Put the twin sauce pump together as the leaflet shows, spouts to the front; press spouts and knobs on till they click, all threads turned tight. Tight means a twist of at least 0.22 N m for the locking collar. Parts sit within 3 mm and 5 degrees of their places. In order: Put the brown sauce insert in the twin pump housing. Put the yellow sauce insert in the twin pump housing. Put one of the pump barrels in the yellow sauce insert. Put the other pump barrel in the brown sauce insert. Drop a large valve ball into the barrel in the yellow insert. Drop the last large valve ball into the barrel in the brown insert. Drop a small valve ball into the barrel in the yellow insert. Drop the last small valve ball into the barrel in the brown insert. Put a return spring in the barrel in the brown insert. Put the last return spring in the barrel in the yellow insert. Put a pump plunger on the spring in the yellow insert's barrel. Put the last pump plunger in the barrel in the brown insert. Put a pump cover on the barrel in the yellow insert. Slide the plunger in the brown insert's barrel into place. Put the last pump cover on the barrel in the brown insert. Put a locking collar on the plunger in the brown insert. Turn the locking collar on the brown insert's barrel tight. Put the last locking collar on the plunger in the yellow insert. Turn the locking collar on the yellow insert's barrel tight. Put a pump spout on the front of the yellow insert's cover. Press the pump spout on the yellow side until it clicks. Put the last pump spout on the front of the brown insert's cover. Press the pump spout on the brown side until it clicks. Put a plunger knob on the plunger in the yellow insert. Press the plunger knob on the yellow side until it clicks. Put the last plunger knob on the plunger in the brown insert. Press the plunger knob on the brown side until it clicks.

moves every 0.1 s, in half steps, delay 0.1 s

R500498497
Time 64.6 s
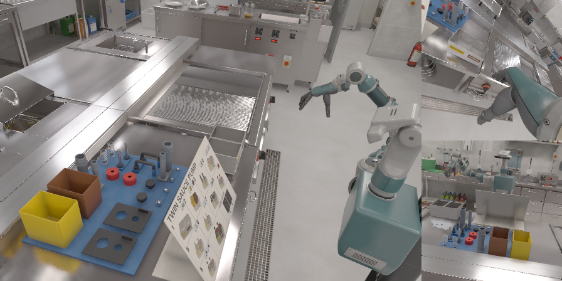C535 R624653538500600501411499546096t515488623i521606624m504606625r487607622l472604602e707653504

hold
Ri501500500r500489501l500498501
Ri502500500m501500500r500458494l502476507
Ri502500500m502500500r502437467l506446496
Rm502500500r503450448l507439468
Rr502477457l505462455
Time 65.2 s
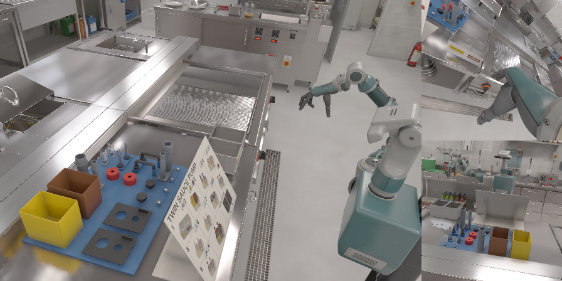C535 R624653538500600501411500546096t515488623i523605624m506606625r489543591l477549597e707653504

Rl501489465
Rl500500486
Rr500500498l500502495
Rr500500498l500501497e494508506
Rr500500498e490524513
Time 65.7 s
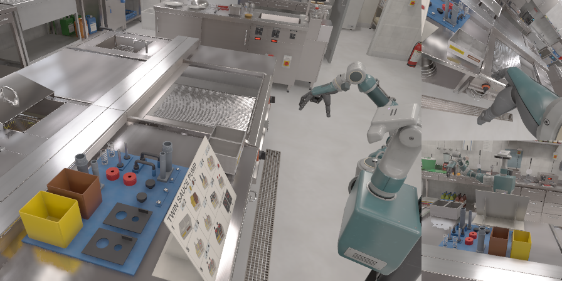C535 R624653538500600501411500546096t515488623i523606624m506606625r490539570l478539562e707653504

Rr500500498e483534520
Rl501500499e479530522
Re481528520
Rr500501499e482524519
hold
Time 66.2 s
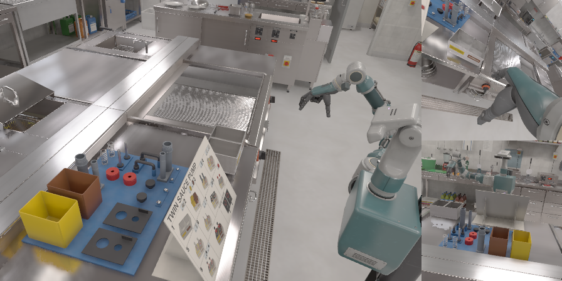C535 R624653538500600501411499546096t515488623i523606624m506606625r490539567l479539560e703660508

Rr500501499
R500498497
Re479522516
hold
R500498497501500499500
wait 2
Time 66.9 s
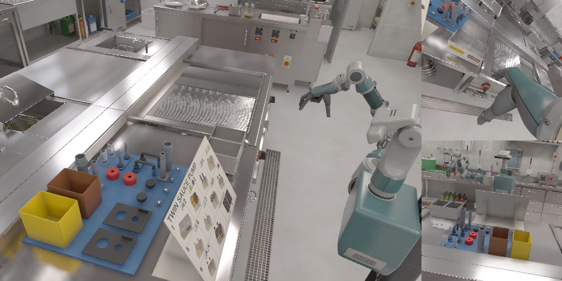C535 R624653538500600501411500546096t515488623i523606624m506606625r490540566l479539560e701661510

R500498497
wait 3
R500496497
R500490497e503492497
R500480497e504482496
R499470496e504470496
R500458497e499468501
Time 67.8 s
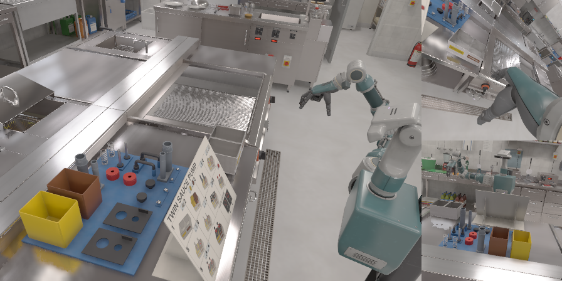C535 R625651538500600501411500546096t515488623i523606624m506606625r490540566l479539560e701659510

R500456497e496466504
R500456497e499466501
R500458497e501462499
R500462497e503462497
R499466496e506464497
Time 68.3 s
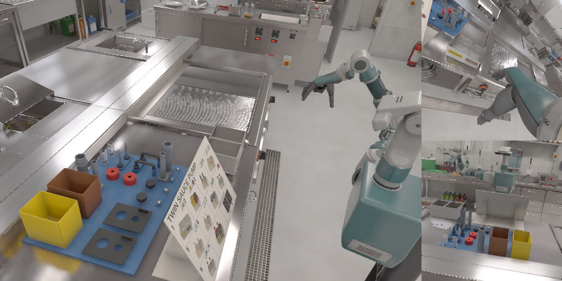C535 R625640538500600501411500546096t515488623i523606624m506606625r490540566l479539560e699650511

R500464497e504464496
R500460497e503464497
R500464497e504466499
R499464496e503464497
R500462497e503464497
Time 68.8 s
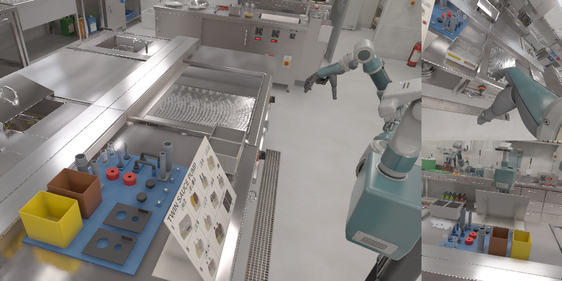C535 R625630538500600501411500546096t515488623i523606624m506606625r490540566l479539560e700639511

R500464497e503466500
R500462497e503464497
R499458496e503460497
R499458496e503460497
R500464497e504464499
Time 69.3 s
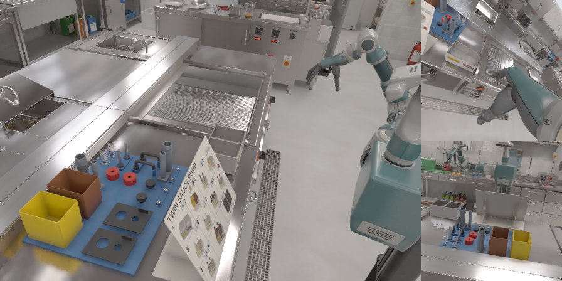C535 R625622538500600501411500546096t515488623i523606624m506606625r490540566l479539560e699631511

R500464497e504464496
R500460497e504462496
R500462497e504464499
R500462497e503464497
R500462497e504464499
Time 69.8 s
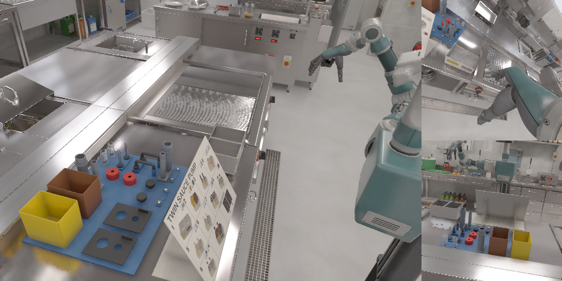C535 R625612538500600501411500546096t515488623i523606624m506606625r490540566l479539560e699622511

R499460496e503460497
R499460496e507460496
R499468496e513460490
R500480497e513474490
hold
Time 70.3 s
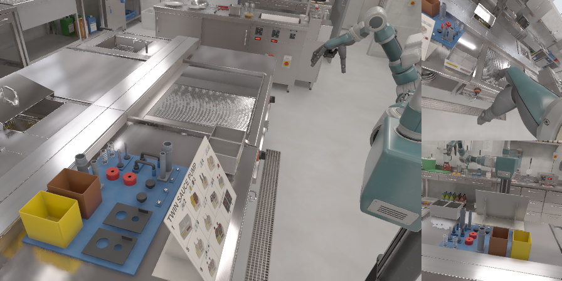C535 R624603538500600501411500546096t515488623i523606624m506606625r490540566l479539560e700612510

hold
hold
hold
hold
B504505503
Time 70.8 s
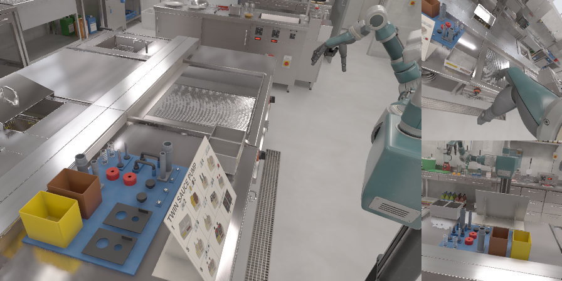C535 R625602539500600501411500546096t515488623i523606624m506606625r490540566l479539560e701610510

B511515509
B521529518
B529540525
B534546529
B534545528
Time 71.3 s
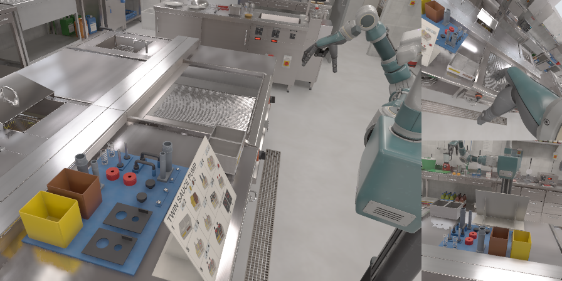C535 R609602532500600501409499542096t515488623i523606624m506606625r490540566l479539560e685610507

B529538523
B520527516
B509513508
B506507505
B512512509
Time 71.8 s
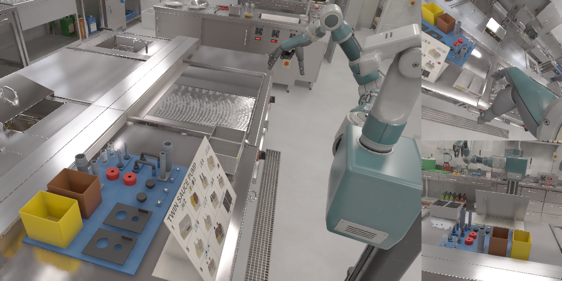C535 R578602519501600501407500536096t515488623i523606624m506606625r490540566l479539560e659611500

B524526518
B534538526
B540544530
B539542529
B532535523
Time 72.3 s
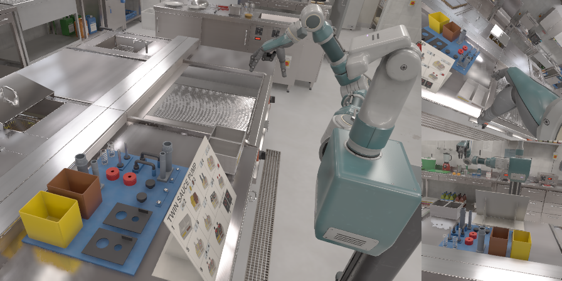C535 R554602509500600501404500530096t515488623i523606624m506606625r490540566l479539560e634610495

B521523515
hold
hold
hold
hold
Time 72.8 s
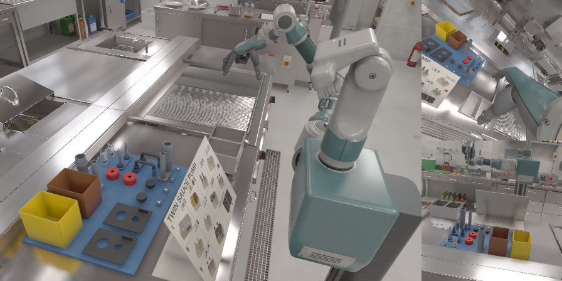C535 R536602500500600501403500525096t515488623i523606624m506606625r490540566l479539560e618611489

hold
hold
hold
hold
hold
